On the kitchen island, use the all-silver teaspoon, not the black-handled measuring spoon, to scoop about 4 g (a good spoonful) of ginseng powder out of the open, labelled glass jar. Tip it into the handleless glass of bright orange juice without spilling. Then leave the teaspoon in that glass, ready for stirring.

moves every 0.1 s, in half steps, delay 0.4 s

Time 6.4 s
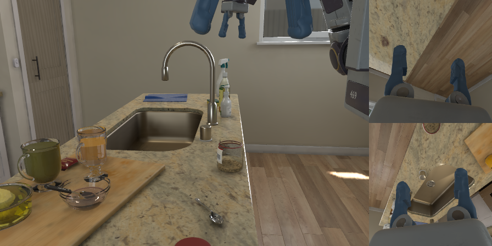C515 R538498499493600501421495438072e584447456 L517498319494600505599505515072e572446344

hold
B499497501
B498490502
B496480505
B493469507
B491459510
B489451512
B488444514
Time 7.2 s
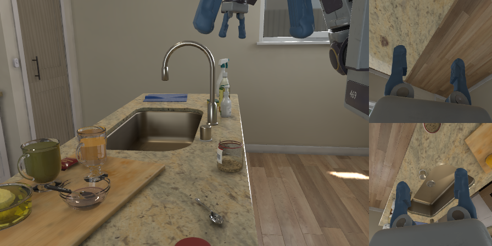C515 R539498503493600501422495438072e585447459 L519498321494600504599506515072e574446347

B487439515
B486435515
B485433516
B485432517
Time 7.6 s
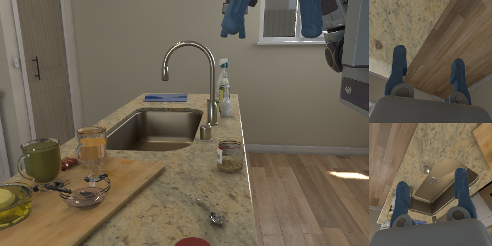C515 R542498517493600501424495436072e588447472 L526498335494600504598506518072e580446359

B486432517
B487435515
B487440514
B488445513
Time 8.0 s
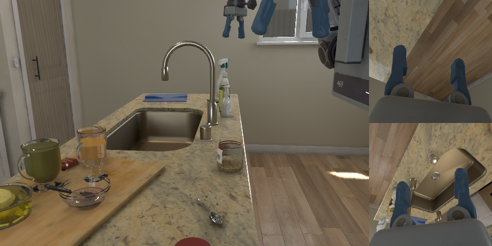C515 R545498540493600501427495432072e594447497 L539498358493600504597506523072e590446384

B489452512
B491460510
B494470508
B496480505
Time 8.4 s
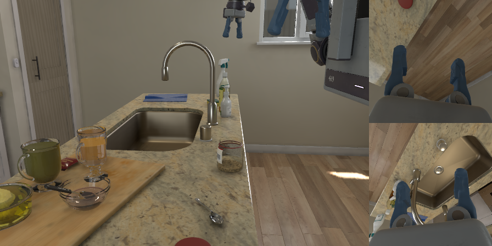C515 R548498563493600500430495429072e598447523 L549498381493600504596506527072e600446410

B498490502
hold
hold
hold
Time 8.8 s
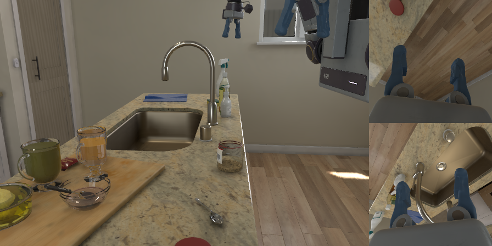C515 R548498577493600500432495427072e600447539 L555498395493600504595506530072e605446427

hold
R496504491496506499460 L496508503502500502460
R492510479489514498460 L491520504504500501460
R484520458481528496460 L480540510511498502460
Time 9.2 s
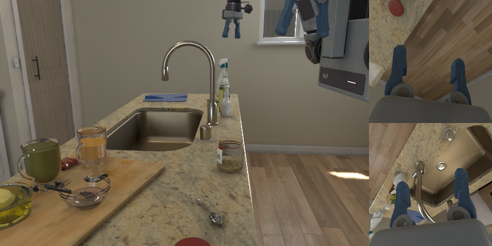C515 R548498578493600500432495427072e600447542 L555498396493600504595506530072e606446429

R476528439472542491460 L470558516515498505460
R468538417463554487465 L461578522522498508462
R461544402456564482500 L454594525524498510500
R457550392453570476500 L446606529529498511500
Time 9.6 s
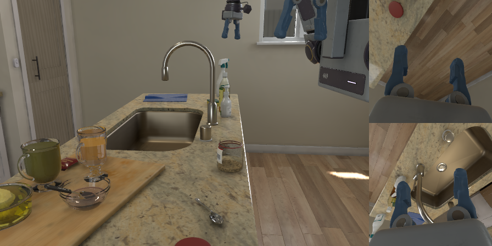C515 R548499576494600497428494430067e601447542 L554500396493600505595506530066e605446429

R454550389452572471500 L444612529530498510500
R454550389452572464500 L445616531530498510500e433544460
R454548389452570460500 L445616531530496510500e431552456
R454550389453568454500 L445616531530496510500
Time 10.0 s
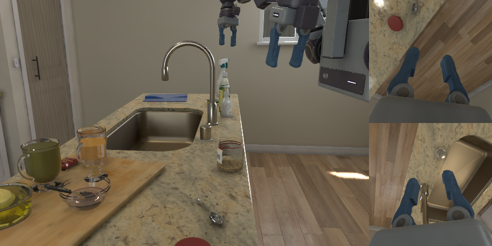C515 R541507560499597474407489464029e600449552 L546515400488597519595505532026e597450426

R454548389454566450500 L445616531531496512500
R454548389455562445500 L447616530531496512500
R455548391454558442500 L449616530531496512500
R455548391455554437500 L449616530532498510500
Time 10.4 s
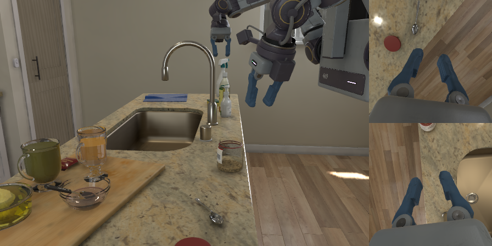C515 R534516541504586449400507505028e594456562 L537535406483592536594504534024e585458419

R453548393457552435500 L451616530532498510500
R453548393458548431500 L451616532530496510500
R453548393458542427500 L455616531530496510500
R454548395459538424500 L457616531526496509500
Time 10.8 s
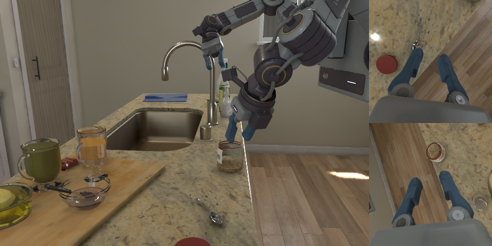C515 R526524522509568427416544531028e583469570 L528555411478582552593502536024e575472408

R454548397461532424500 L461614530522498508500
R458544406464526429500 L468602526518496507500
R462540420470522437500 L475586521513496506500
R472530440477516452500 L484564513
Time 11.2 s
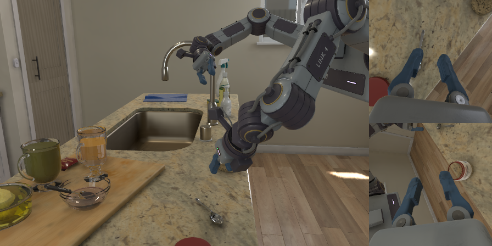C515 R518532503513545412451580534028e570488570 L520575417474571566593500537024e570494398

R482522459483510467500 L490544510
R489512476490506481500 L493524507
hold
L498504500
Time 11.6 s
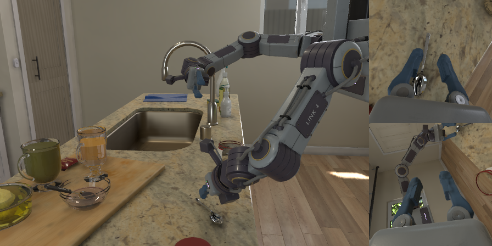C515 R513538490514525404486596523028e564504564 L516589421472565571593499537024e569511395

hold
hold
hold
L500502500
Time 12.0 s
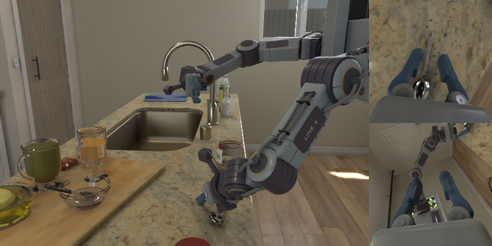C515 R511540486514519403498598518028e563512560 L515593422471564571593500538024e570518395

L498506500
L496510501
L496512501
L496512503500502500500
L496512501
L498514502
L498514500
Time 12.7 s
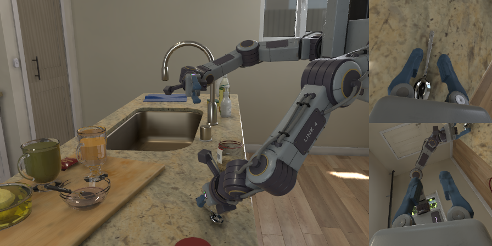C515 R511540486513519403497598518028e563512560 L514594422471564571592500538024e570519395

L500514500
L500514500
L500514500
L500512500
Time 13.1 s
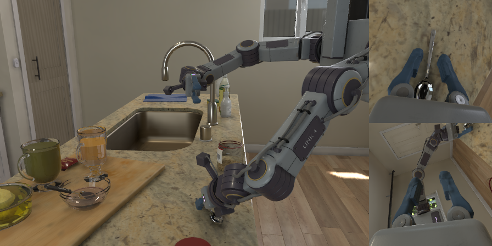C515 R511540486513519403497598518028e563512560 L514597422472564572593500537024e571524395

L500500500
hold
hold
hold
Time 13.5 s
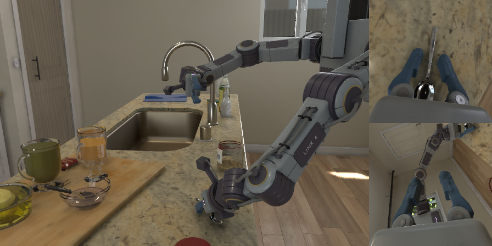C515 R511540486513519403497598518028e563512560 L514598422472564572593500537024e572526395

hold
hold
L500500500500500500476
L500500498
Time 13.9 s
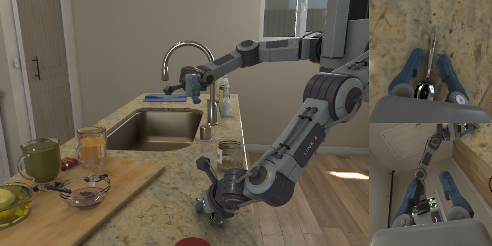C515 R511540486513519403497598518028e563512560 L514598422472564572593500537024e572526395

hold
hold
hold
hold
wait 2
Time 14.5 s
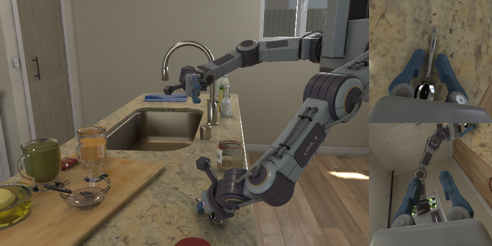C515 R511540486513519403497598518028e563512560 L514598422472564572593500537009e572526395

hold
hold
L500490502
L499476504
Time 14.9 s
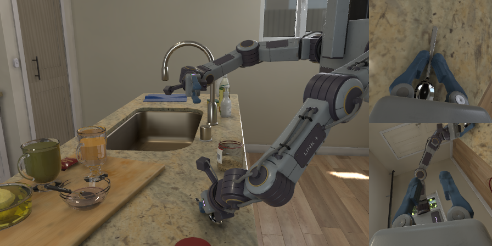C515 R511540486513519403497598518028e563512560 L514598422472564572593500537005e572526395

L500452510502504502500
L499430518504506501500
L502406530509510502500
L502392542511512502500
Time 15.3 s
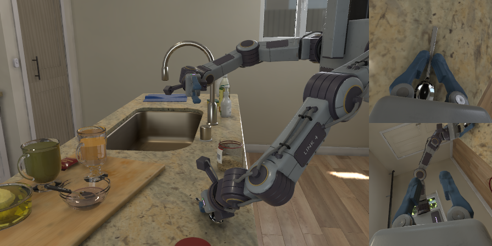C515 R511540486513519403497598518028e563512560 L514598422471564572593500537005e572525395

L503386557513514502500
L503386567515516501500
L503390579515516503500
L502394587515516503500
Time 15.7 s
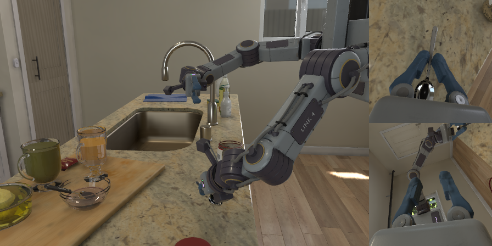C515 R511540486513518403497598518028e563512560 L514583426473561575594500534005e569510396

L502402595515516503500e495442540
L503408599515514503500
L501418602515514503500
L499426604515512503500
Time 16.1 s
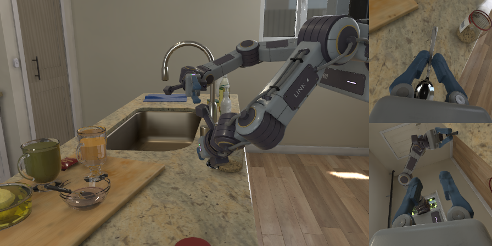C515 R511540486513518403497598518028e563512560 L514565438479554581597500526005e568497400

L496438598513510504500
L495450593509508502500
L495462578
L494474566
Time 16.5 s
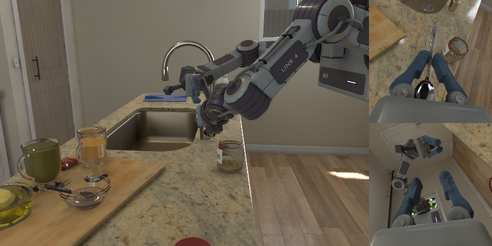C515 R511540486513518403497598518028e563512560 L514552453484548586598500519005e567490405

L494482554
L494488544502500500500
L496492531
L498494521
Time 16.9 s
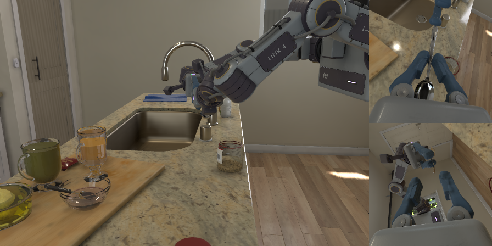C515 R511540486513519403497598518028e563512560 L513543470487544589599500514005e567486413

hold
hold
L498500500
hold
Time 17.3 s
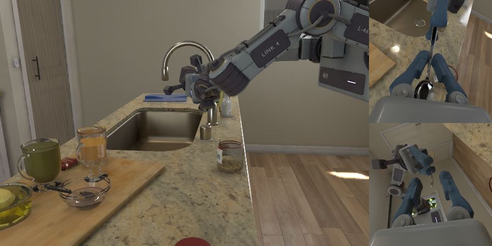C515 R511540486513519403497598518028e563512560 L512541476488543589599499514005e566486416

hold
hold
R500500500500500500472
hold
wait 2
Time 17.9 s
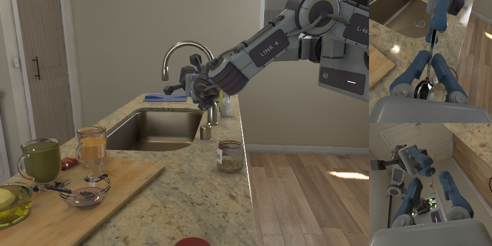C515 R511540486513519403497598518028e563512560 L512541476487543589599500514005e566486416

hold
hold
hold
hold
hold
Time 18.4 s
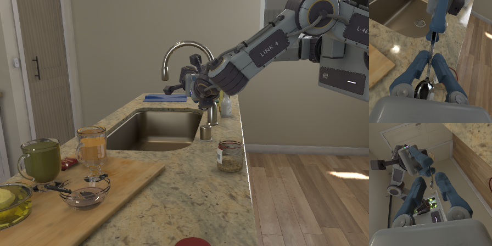C515 R511540486513519403497598518007e563512560 L512541476487543589599500514005e566486416

hold
hold
hold
L500500500500500500520
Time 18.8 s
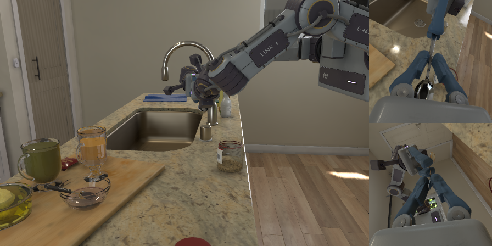C515 R511540486513519403497598518001e563512560 L512541476487543589599500514005e566486416

hold
hold
hold
hold
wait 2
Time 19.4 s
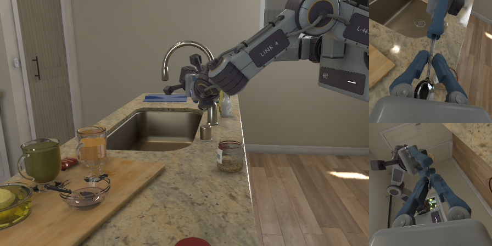C515 R511540486513519403497598518001e563512560 L512541476487543589599500514013e566486416

hold
L500496492
L503492483
L506488466
L508484456
L508482448
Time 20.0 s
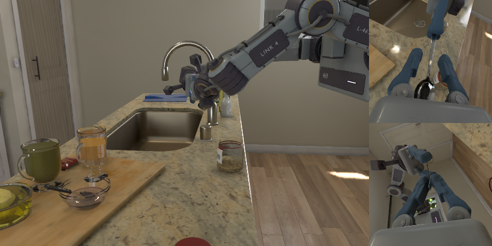C515 R511540486513519403497598518001e563512560 L512541476487543589599500514026e566486416

L508482446e512490475
L508486454
L506492466
L503496481
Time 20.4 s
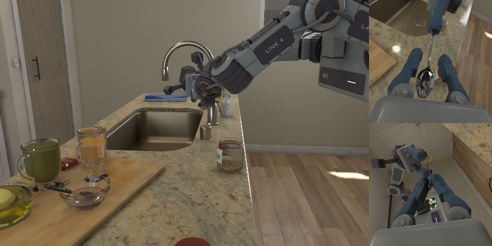C515 R511540486513519403497598518001e563512560 L513539470487543589599500514026e568483412

hold
hold
hold
hold
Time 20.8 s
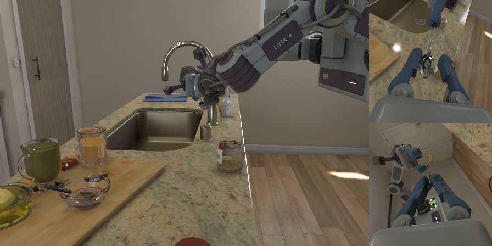C515 R511540486513519403497598518001e563512560 L514537463487543589599500514026e569482410

B501497505
B502491514
B504483525
B506476535
B508471545
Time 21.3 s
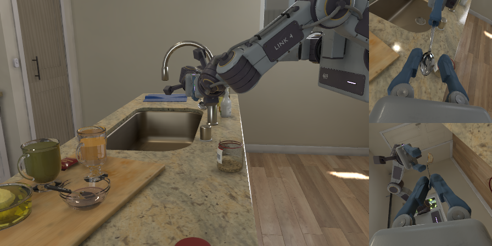C515 R511540485514519403497598518001e562512560 L514537462487543589599500515026e569483409

B510465553
B512460561
B513456567
B514453573
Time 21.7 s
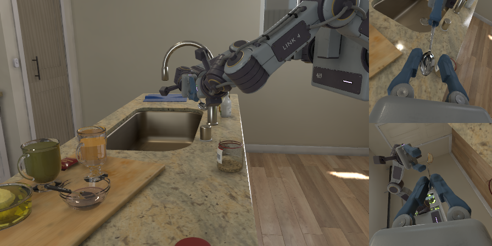C515 R508540483523519405496598518001e552512562 L514537460478543588597500524026e574483412

B515450577
B516448581
B517447582
B517447583
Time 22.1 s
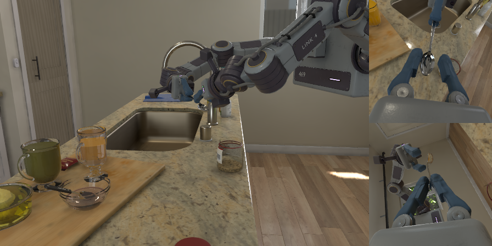C515 R505540477539519410493598517001e538513562 L514537455464543583592500540026e580483417

B516447581
B516449579
B515451575
B514455570
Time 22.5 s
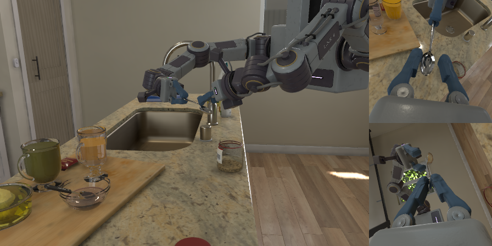C515 R502540468559519421489598515001e514513559 L516537449446543572580500560026e589483427

B512459564
B511463557
B509468549
B507474540
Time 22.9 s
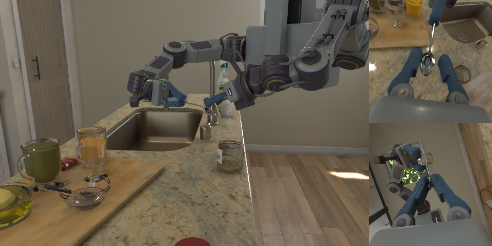C515 R500540458575519437486598512001e491513550 L518537443431543558564500577026e594483439

B505481530
B503487519
B501494509
hold
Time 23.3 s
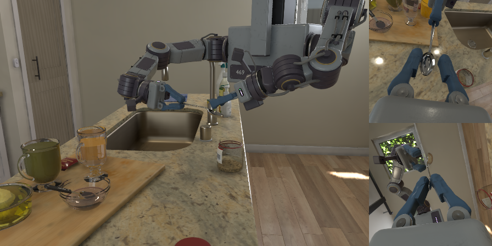C515 R501540451585519451484598509001e474512538 L521537440422543545550500587026e597483450

hold
hold
hold
hold
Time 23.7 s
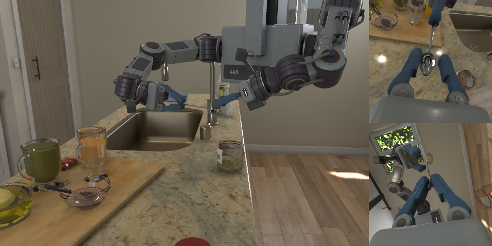C515 R501540450587519454484598509001e471512535 L522537439420543542547500589026e597483452

R499500506503500504500
R499498516505500507500
R498498533511502514500
R501496549516504521500
